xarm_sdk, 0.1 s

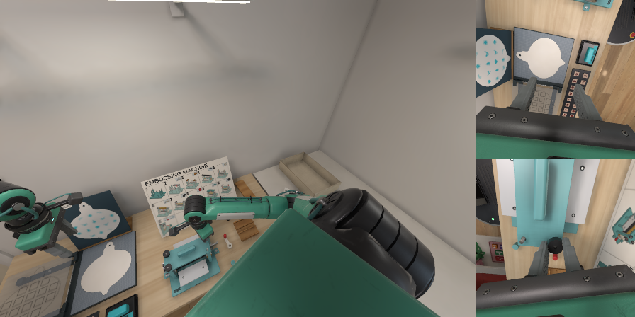R 441 -170 137, 0 0 -100, 100 -2 0, 22. L 607 159 334, 0 0 -100, -95 31 0, 59. Base. Camera 115 -57 843, 54 -52 -66, -69 -73 0
right.set_servo_cartesian([440.7, -169.7, 137.1, 179.9, 0.0, 88.8])
right.set_gripper_position(171)
left.set_servo_cartesian([607.5, 158.6, 333.6, -179.8, 0.0, -107.9])
left.set_gripper_position(460)
base.move(0.0, 0.0, 0.0)

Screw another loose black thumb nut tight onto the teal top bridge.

right.set_servo_cartesian([443.7, -170.1, 138.4, 179.3, 0.0, 88.8])
right.set_gripper_position(0)
left.set_servo_cartesian([608.2, 157.9, 333.1, -179.8, 0.0, -107.9])
base.move(0.1, 0.0, 0.0)
